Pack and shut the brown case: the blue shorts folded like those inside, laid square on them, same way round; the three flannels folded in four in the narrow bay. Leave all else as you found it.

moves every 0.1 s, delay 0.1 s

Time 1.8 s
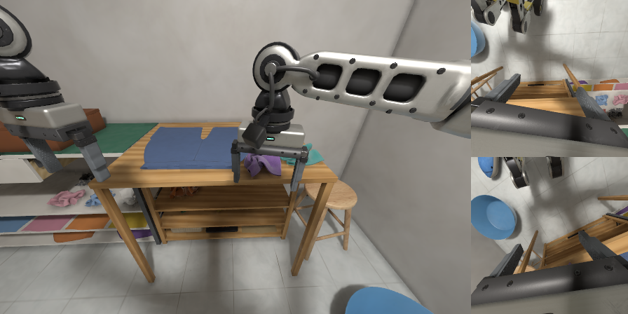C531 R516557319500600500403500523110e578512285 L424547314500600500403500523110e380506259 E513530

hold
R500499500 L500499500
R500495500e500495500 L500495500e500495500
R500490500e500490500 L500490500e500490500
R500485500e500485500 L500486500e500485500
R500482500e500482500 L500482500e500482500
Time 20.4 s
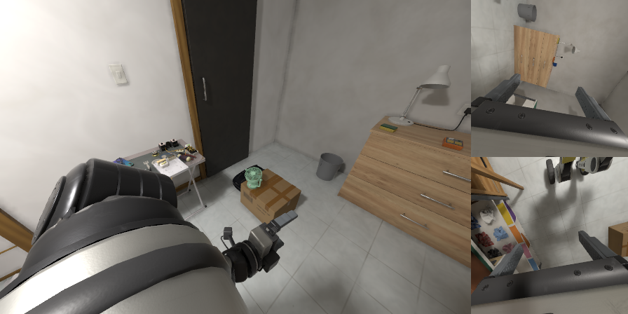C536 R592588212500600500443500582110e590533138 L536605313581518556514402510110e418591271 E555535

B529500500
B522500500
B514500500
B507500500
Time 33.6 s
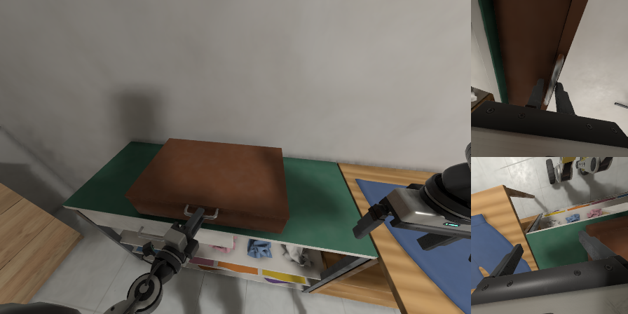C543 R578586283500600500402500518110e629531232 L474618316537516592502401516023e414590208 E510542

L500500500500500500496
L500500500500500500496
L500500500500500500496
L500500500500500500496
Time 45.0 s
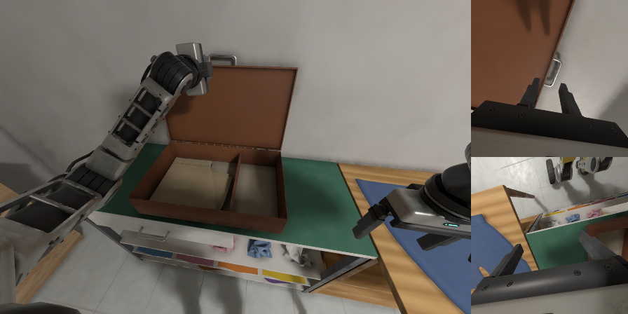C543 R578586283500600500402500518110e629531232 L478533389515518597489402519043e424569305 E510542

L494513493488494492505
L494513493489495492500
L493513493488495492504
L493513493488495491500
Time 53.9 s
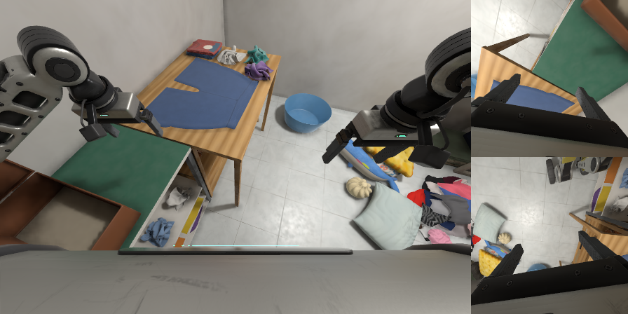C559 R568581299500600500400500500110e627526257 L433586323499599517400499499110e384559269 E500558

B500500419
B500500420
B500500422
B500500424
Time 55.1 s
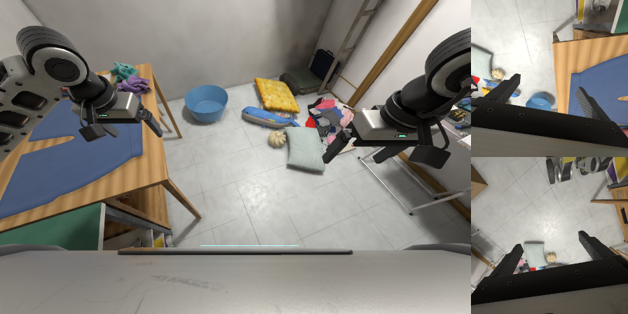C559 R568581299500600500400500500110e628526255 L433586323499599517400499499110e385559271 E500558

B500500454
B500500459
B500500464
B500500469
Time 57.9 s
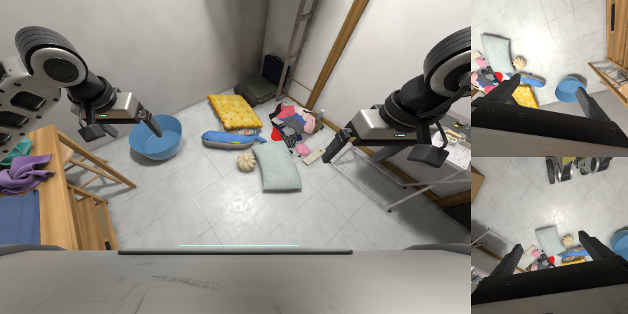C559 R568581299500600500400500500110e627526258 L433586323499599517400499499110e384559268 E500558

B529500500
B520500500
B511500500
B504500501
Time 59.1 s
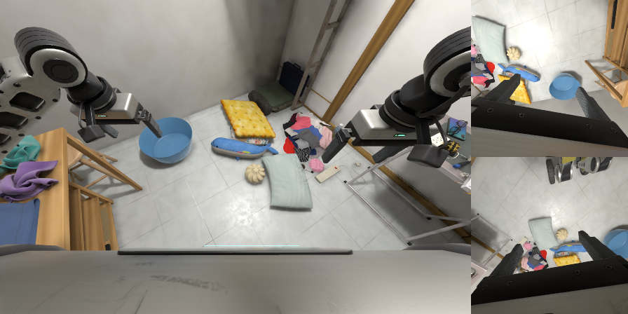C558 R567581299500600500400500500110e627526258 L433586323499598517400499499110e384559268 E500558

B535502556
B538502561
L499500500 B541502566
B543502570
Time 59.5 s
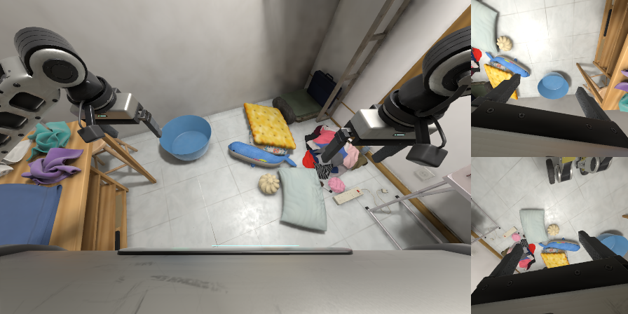C558 R567581299500600500400500500110e627526259 L433586323499598517400499499110e384559268 E500558

B545503573
B547504575
B549504578
B550504580
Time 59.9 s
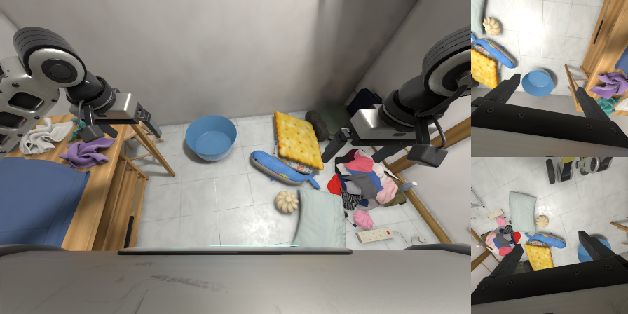C558 R567581299500600500400500500110e626526259 L433586323499598517400499499110e383559268 E500558

B551504582
B551504582
B551503582
B551503582
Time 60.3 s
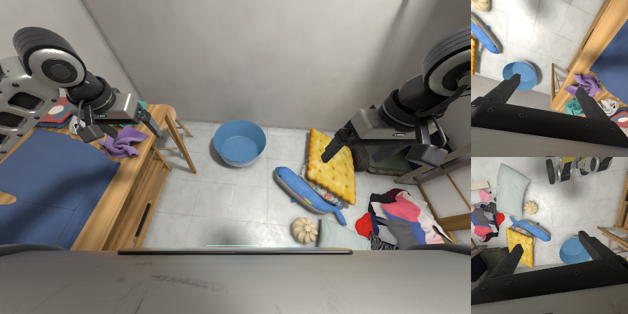C559 R567581299500600500400500500110e625526265 L433586323499598517400499499110e382559267 E500558

B550504581
B549504579
B548503576
B546503574
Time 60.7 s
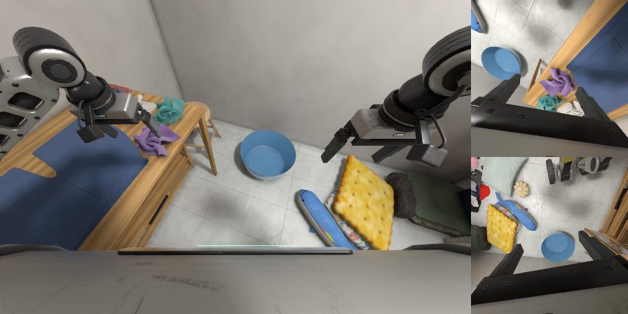C559 R567581299500600500400500500110e627526258 L433586322499598517400499499110e384559268 E500558

B544503571
B542503567
B539502562
B536502558
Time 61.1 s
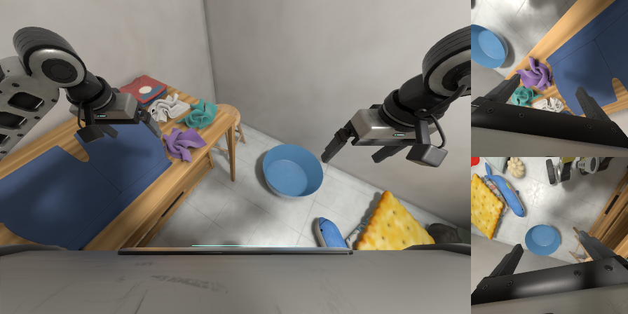C559 R567581299500600500400500500110e627526258 L433586322499598517400500499110e384559268 E500558

B533502553
B529501547
B525501541
B522501535
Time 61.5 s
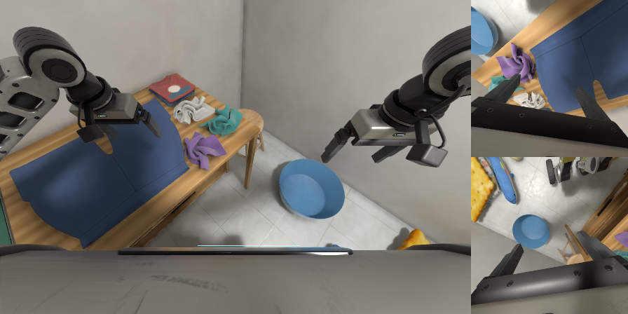C559 R567581299500600500400500500110e626526262 L433586322499598517400500499110e383559267 E500558

B518500528
R500500499 L501500500 B514500522
B509500515
R501500499 B505500508
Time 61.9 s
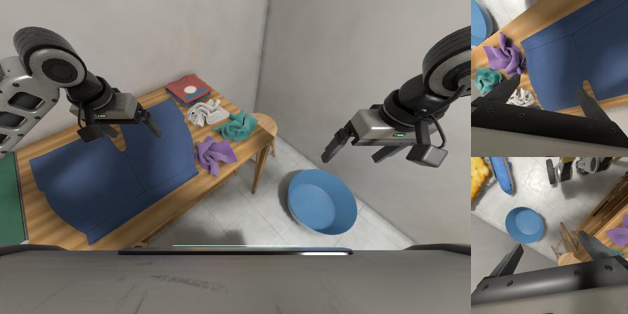C559 R567581299500600500400500500110e627526258 L433586322499599517400499499110e384559268 E500558

L500500500
B501500501
B501500503
B503500504
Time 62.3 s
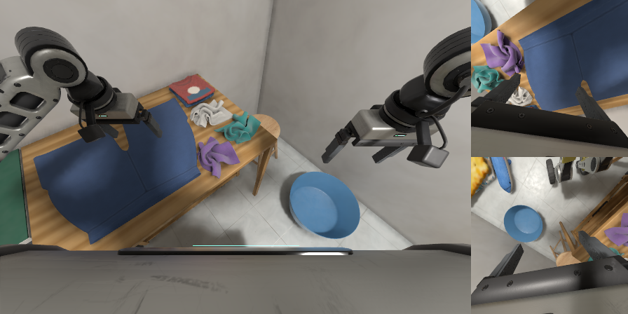C558 R568581299500600500400500500110e627526258 L433586323499598517400499499110e384559268 E500558

B504500506
B505500507
B505500508
B506500509
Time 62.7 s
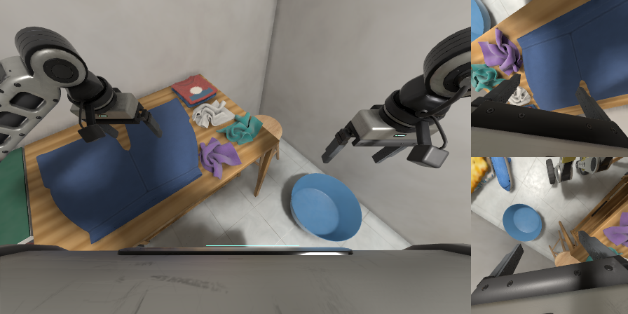C559 R568581299500600500400500500110e627526258 L433586323499598517400499499110e384559268 E500558

B507500511
B507500512
B508500513
B509500514
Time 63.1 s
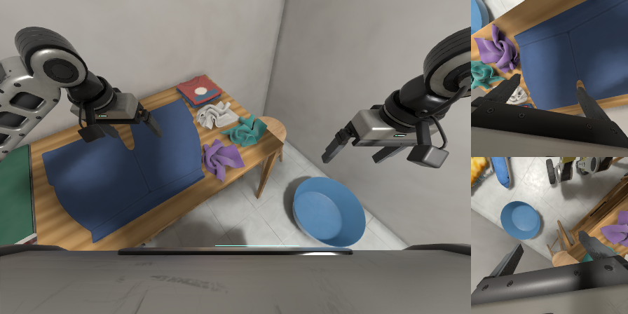C559 R568581299500600500400500500110e627526259 L433586323499598517400499499110e384559268 E500558

B509500515
B509500515
B510500516
B510500516
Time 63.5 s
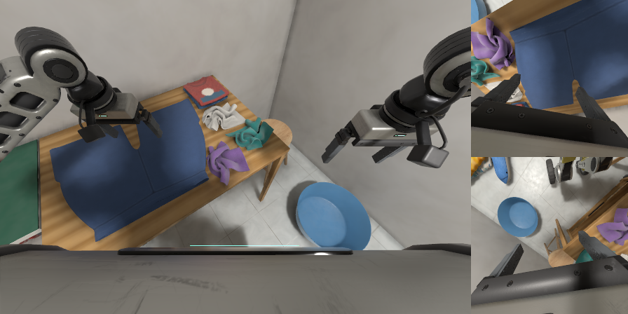C559 R568581299500600500400500500110e627526258 L433586323499598517400499499110e384559268 E500558

B510500516
B511500517
B511501517
B510501517
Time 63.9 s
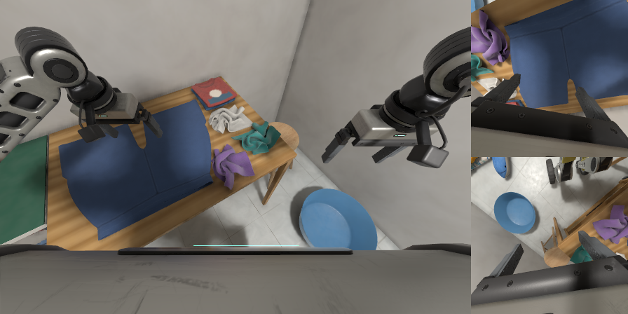C558 R568581299500600500400500500110e627526258 L433586323499598517400499499110e384559268 E500558

B510500516
B510500516
B510500516
B510500515
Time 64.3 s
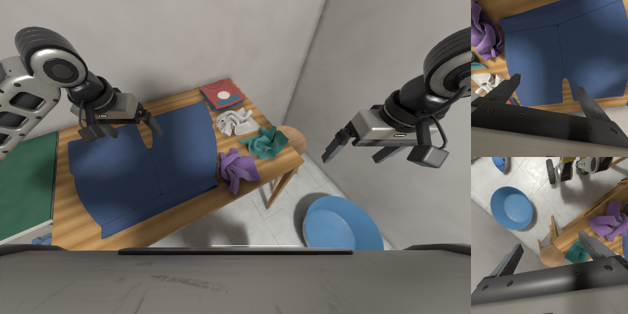C558 R568581299500600500400500500110e627526258 L433586323499598517400499499110e384559268 E500558

B509500514
B508500514
B508500513
B508500512
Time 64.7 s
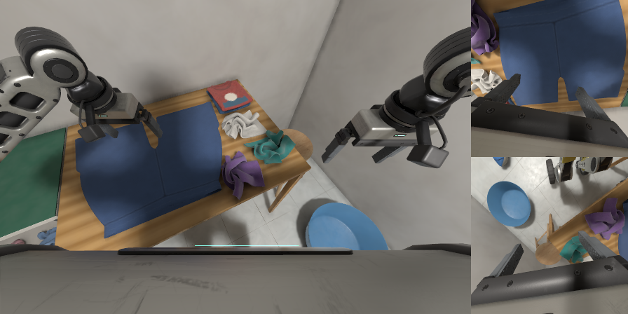C559 R568581299500600500400500500110e627526258 L433586323499598517400499499110e384559268 E500558

B507500511
B506500509
B505500508
B504500507
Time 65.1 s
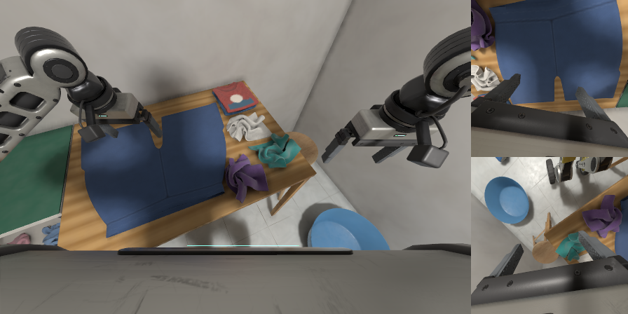C559 R568581299500600500400500500110e627526259 L433586323499598517400499499110e384559268 E500558

B503500506
B502500504
B502500502
hold
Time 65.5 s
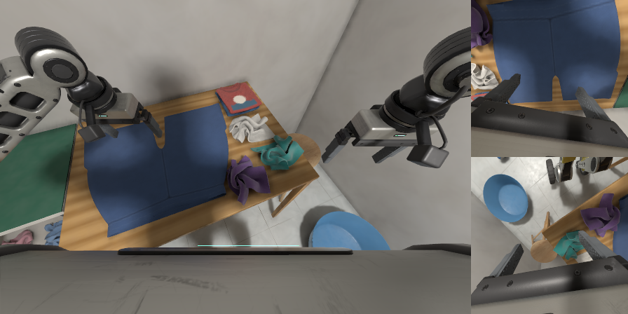C559 R568581299500600500400500500110e627526258 L433586323499598517400499499110e384559268 E500558

hold
hold
hold
hold
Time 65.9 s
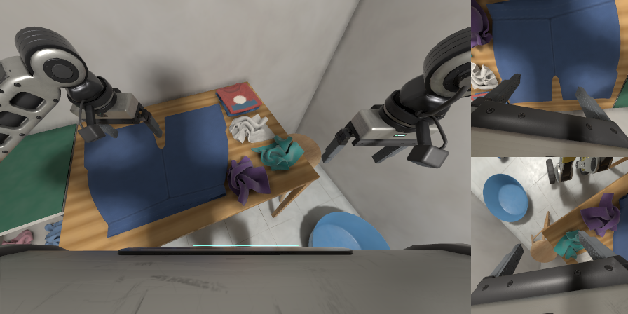C558 R568581299500600500400500500110e627526258 L433586323499598517400499499110e384559268 E500558

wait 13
E501500
E514496
E540488
E565481
E575478
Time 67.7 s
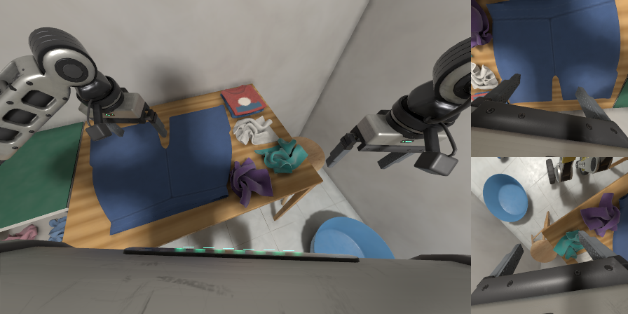C558 R571582295500600500400500506110e628527250 L438586326500598517400499505110e386559275 E503557

E561482
hold
hold
hold
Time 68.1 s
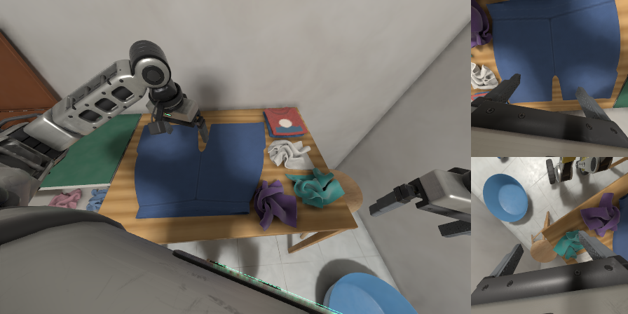C553 R584583273500600500405500532110e628528216 L464588338505598517405499530110e400560301 E518553

hold
hold
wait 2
R484501503498506503495 L487500508503498500496e485485494
R467502506496512505489 L475501516506496499500e473476486
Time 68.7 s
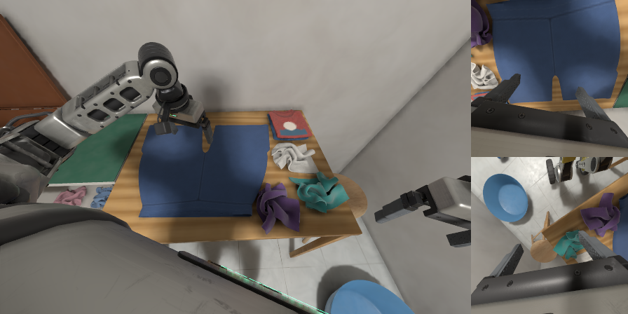C553 R585583271499600499407499536110e627528212 L467588339505598517406499533108e402561304 E520552

R461501507496513506500 L470501518506496498496
R462501507496513506495 L470501518506496499500
R463502507495514506500 L471500518507496499496
R463502508495514507494 L471500518507496499500
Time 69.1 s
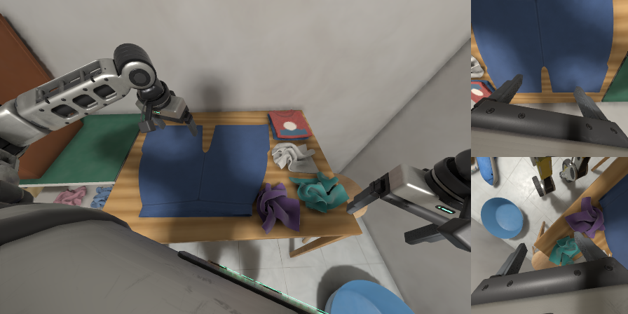C553 R568584274490599494416495554094e627528226 L454588347505596527404498527098e391551297 E520552

R462502508496513507500 L470500518506496499496
R462501507496513507495e490499530 L470500517506496499500
R462501508496513506500 L470500517507496499496
R463501508496514506494 L471500518507496499500
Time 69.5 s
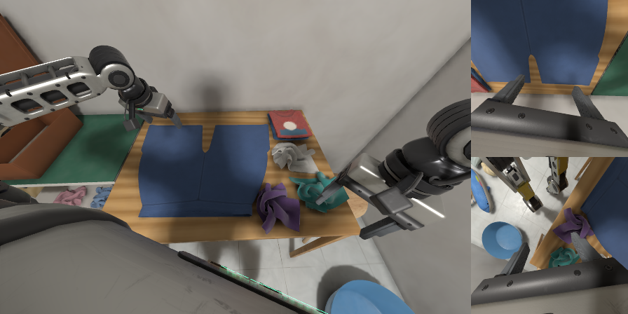C553 R553584277480597490428492569083e623528241 L442588354505593535402497521094e383540289 E520552

R463502508496514507500 L471500518507495499496
R463502508496513507495 L471501517507495499500
R462501508496513506500 L470500517507496499496
R462501508496514506494 L470500518506496499500
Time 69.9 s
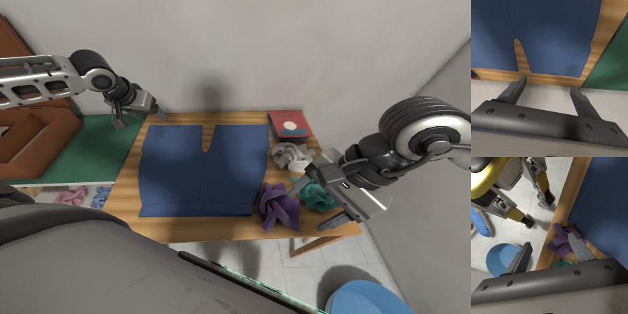C553 R534585281467594489447491584072e618530253 L427588363503588547401497513082e380528284 E520552

R463501508496514507500 L470500518506496499496
R463501509496513507495e483506521 L470500517507496499500
R463501509496513507500e481505521 L470500517507496499496
R463501508496513506494e481506520 L470500518507496499500
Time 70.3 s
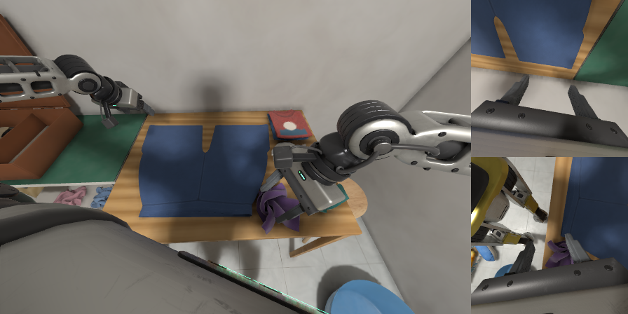C553 R517586285456590491467493594061e610534264 L414589371502583555400498507074e379521281 E520552

R463501508496514506500e480508519 L471501518506496499496
R462501509496514507495e479508518 L470500517506495499500
R463501509496513507500e478508517 L470500517507495499496
R466501508496512506500e480506515 L473499516507496499500
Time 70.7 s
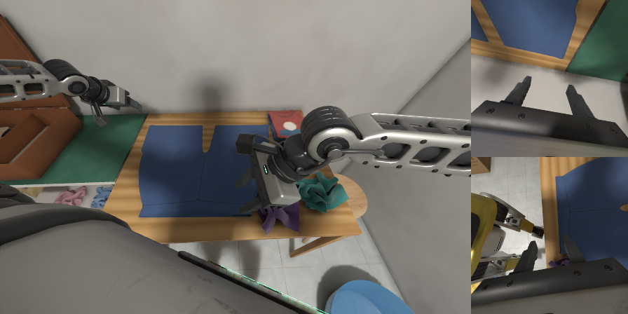C553 R503586288448585495485497599050e601536273 L402589378500578562400499501070e379520281 E520552

R479500505498508504500e486504509 L484500510504498499496
L495500503
L500500500500500501496
R501500500500500500500
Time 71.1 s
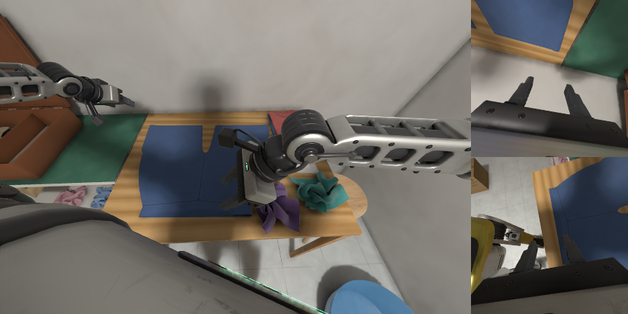C553 R493587291443582499497500600050e595538277 L395589383498574567400500497058e379521281 E520552

L500500500500500500496
hold
L500500500500500500496
R500504500e500504500 L500504500e500504500
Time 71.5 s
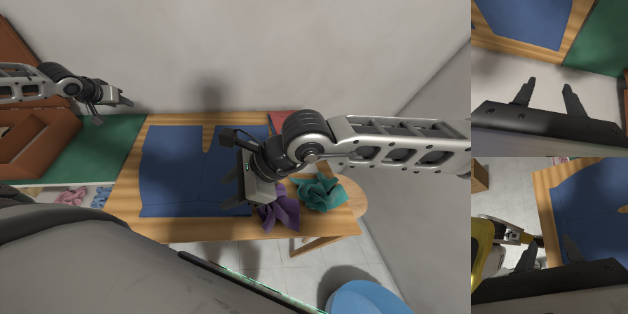C553 R493587291443582498497500600050e595538277 L395589383498574567400500497050e379521281 E520552

R500510500e500511500 L500510500e500510500
R500516500e500517500 L500516500e500516500
R500521500e500521500 L500521500e500521500
R500526500e500524500 L500526500e500524501
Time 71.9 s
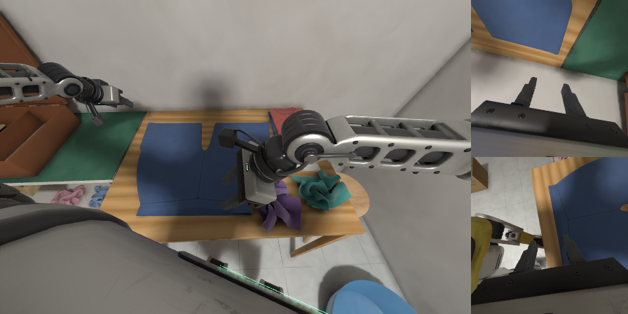C553 R493587291443582498497500600050e595537277 L395589383498574567400500497050e379520281 E520552

R500527500e500524500 L500526500e500524501
R500524500e500523500 L500524500e500523500
R500521500e500522500 L500521500e500522500
R500521500e500522500 L500521500e500522500
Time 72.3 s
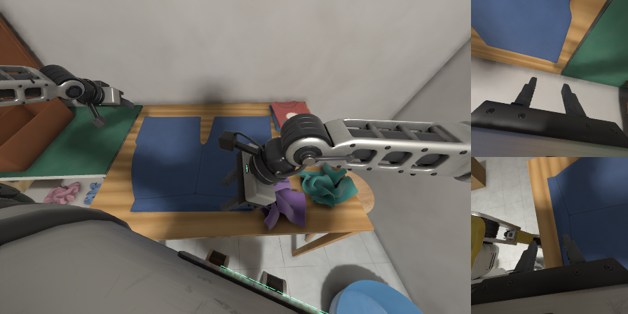C553 R493588291443582498497500600050e595538277 L395590383498574567400500497050e379521281 E520552

R500522500e500522500 L500522500e500522500
R500521500e500522500 L500522500e500522500
R500521500e500522500 L500522500e500522500
R500522500e500522500 L500521500e500522500
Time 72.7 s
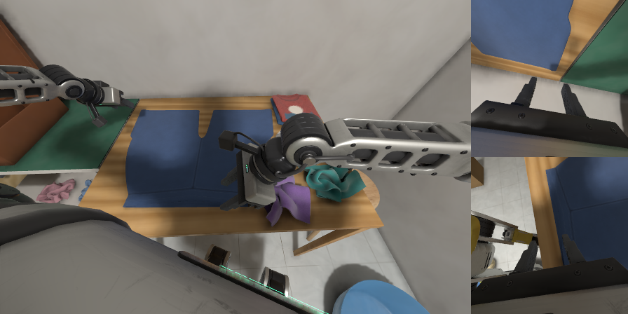C553 R493588291443582498497500600050e595538277 L395590383498574567400500497050e379521281 E520552

R500520500e500521500 L500520500e500521499
R500516500e500518500 L500516500e500518499
R500510500e500511500 L500509500e500512499
hold
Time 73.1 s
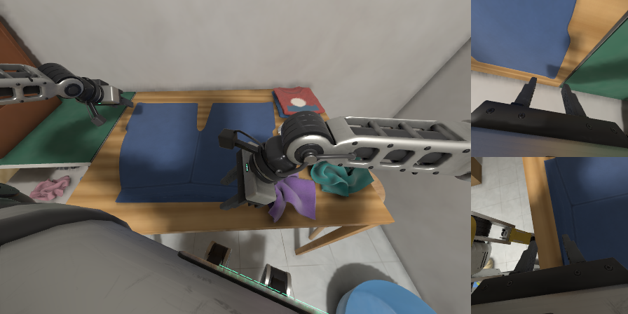C553 R493587291443582498497500600050e595538277 L395589383498574567400500497050e379521281 E520552

hold
hold
hold
hold
hold
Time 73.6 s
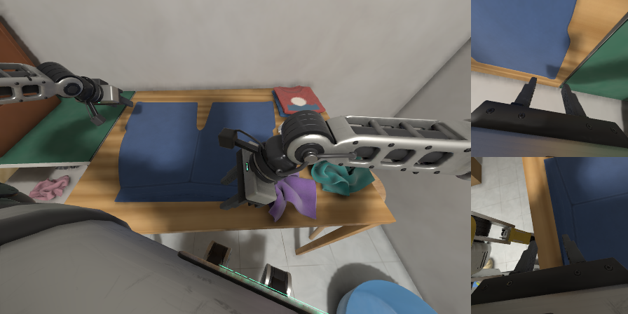C553 R493587291443582498497500600050e595538277 L395589383498574567400500497050e379521281 E520552

R501500500 L502501501 B500500502
L503501502 B500500504
R501500500500501500500 L503500502 B500500507
R502500500 L505500503500501500500 B500500509
R503500500500501500500 L508500504500502500500 B500500511
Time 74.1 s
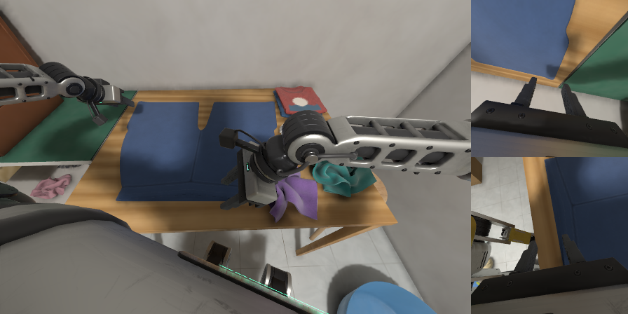C553 R494587291443582499498500600050e596538277 L396589383498574567400500497050e379523281 E520552

R504500500500502500500 L510500506500502500500 B500500513
R505500500500502500500 L511500508500502500500 B500500516
R506501500500502500500 L514500509500502500500 B500500518
R507501500500503500500 L516500510500503500500 B500500519
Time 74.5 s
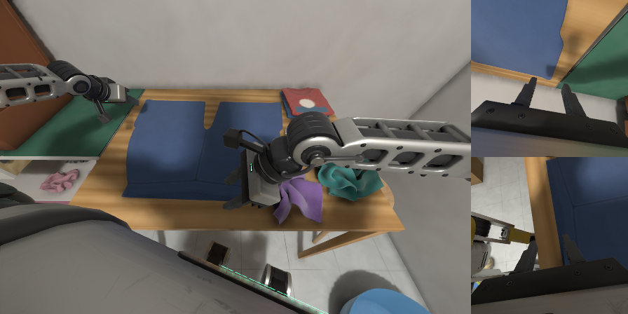C553 R495587291443582500500500600050e597538275 L400589386500574567400500500050e380527283 E520552

R508500500500504500500 L519500510500503500500 B500500520
R508500500500504500500 L521501511500504500500 B500500521
R509500500500504500500 L522500512500504500500 B500500522
R509500499500504500500 L523500512500504500500 B500500523
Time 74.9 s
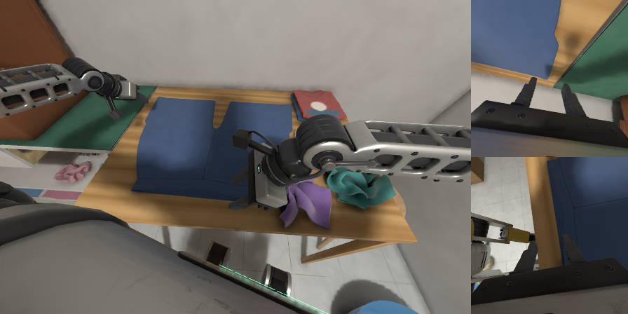C553 R498587291443582503505500600050e600538274 L407589390503574567400500504050e381536286 E520552

R510500500500504500500 L525499512500504500500 B500500523
R510500500500504500500 L526500512500504500500 B500500522
R510500499500504500500 L527501512500504500500 B500500522
R510500498500504500500 L527501512500504500500 B500500522
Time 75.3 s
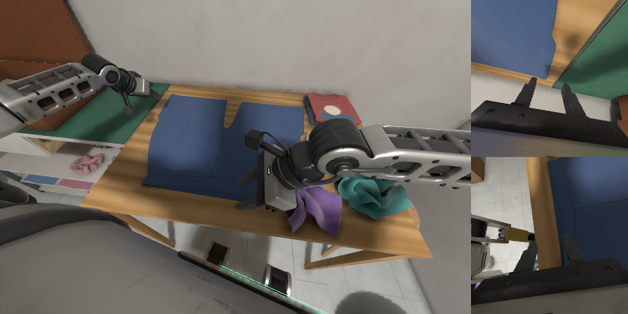C553 R503587291443582507512500599050e604538269 L419589396508575566401500512050e387546293 E520552

R510500498500504500500 L526500511501505500500 B500500521
R510501499500504500500 L525500510501505500500 B500500520
R509501498500504500500 L524500509500504500500 B500500518
R509500499499504500500 L524500508500503500500 B500500516
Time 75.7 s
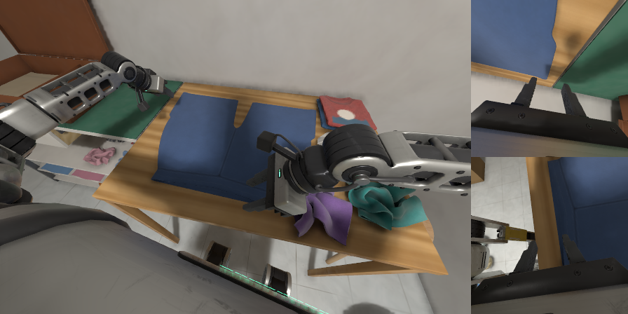C553 R508587290443582511518500598050e608538265 L431589401512574566402500519050e393553299 E520552

R508500499500504500500 L523500507500503500500 B500500515
R507500498500503500500 L520500507500503500500 B500500513
R506500498500503500500 L517499506500503500500 B500500510
R506500499500503500500 L516500505500503500500 B500500508
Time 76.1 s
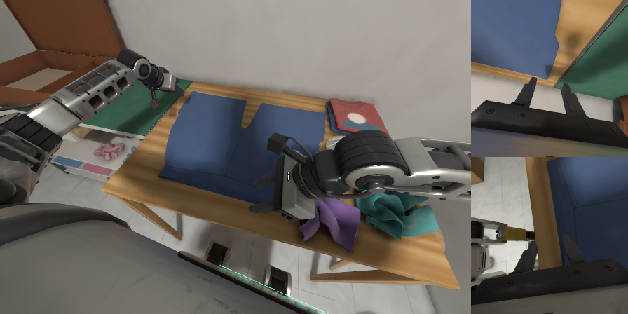C553 R511587289444582514524500597050e611538262 L441589404516574565403500524050e400556304 E520552

R505500499 L513501503500502500500 B500500506
R504500499500501500500 L510500503
R503500499500501500500 L508500502500501500500
R502500499500501500500 L507500501
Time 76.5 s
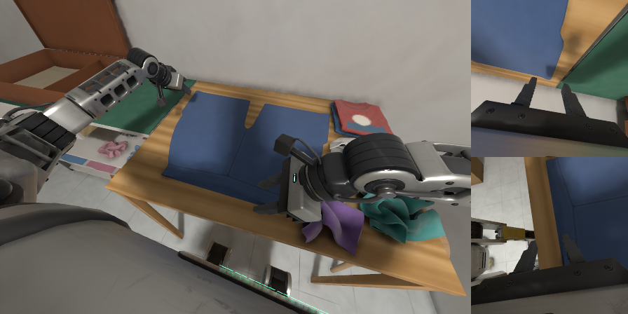C553 R514587289445582515527500596050e613538259 L447589406518574564404500527050e404557307 E520552

L504500501500501500500
R501500500 L502500501
hold
R500500500
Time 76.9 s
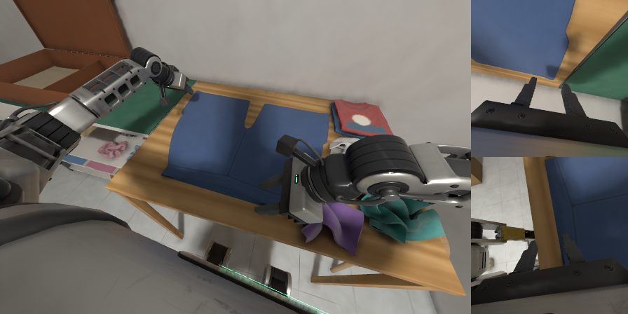C553 R514587288445582516528500596050e614538259 L449589406518575564404500528050e405558308 E520552

hold
hold
R486502506500500501500 L500501505501499500500
R471504512500500502500 L501502510501498500500
R466504515501500502500 L501503512501498499500
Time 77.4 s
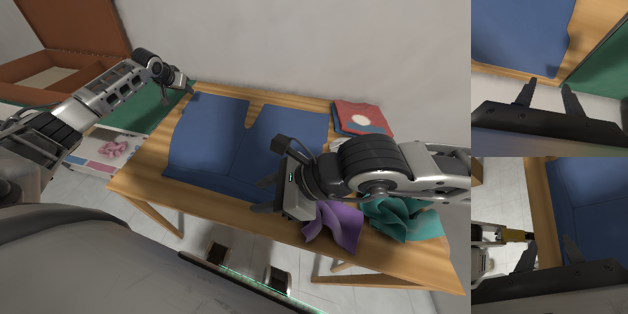C553 R512587289444581516528500596050e612539261 L449589407518574565404499527050e405558309 E520552

R466504515501500502500 L501502512501498499500
R466504515501501502500 L501501512502498500500
R467504515501501502500e473506521 L502502512502498500500
R467504514501500503500e471505519 L501502511501497500500
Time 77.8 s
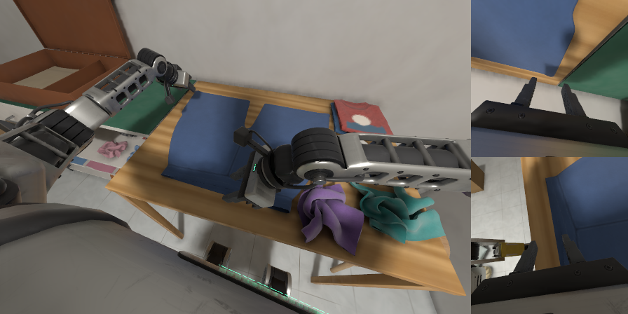C553 R495589297442579517528500596050e599543273 L449590413516572567403500524050e410559311 E520552

R467504514 L501502511501498500500
R467504514501500502500 L500502512502498499500
R467503514501500503500 L501502512502498499500
R466505515 L501504512502497500500
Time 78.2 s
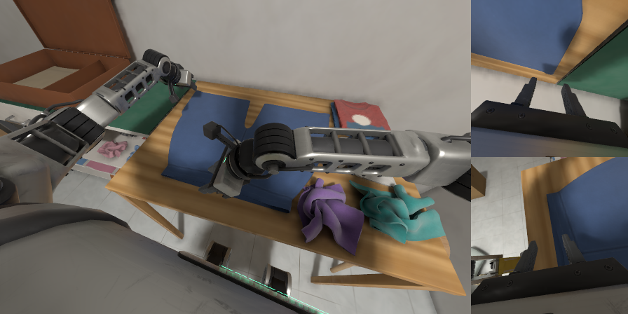C553 R480591303439577518528500596050e586546281 L450591419515571569402500521050e414559314 E520552

R466507516501501502500 L501507512502497500500
R465507515501501503500 L501508512501497500500
R465507515501500503500 L501507512502497500500
R466507515501500502500 L502508512502497500500
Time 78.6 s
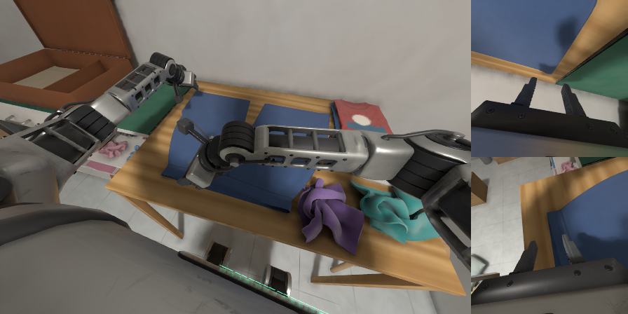C553 R466594309437575518528500596050e572550285 L450594423512570571401500517050e420560316 E520552

R466508515501500502500 L501509512502497500500
R466508516501500502500 L501507512502497499500
R468507514501500502500 L501507511
R480504509 L500505506501499500500
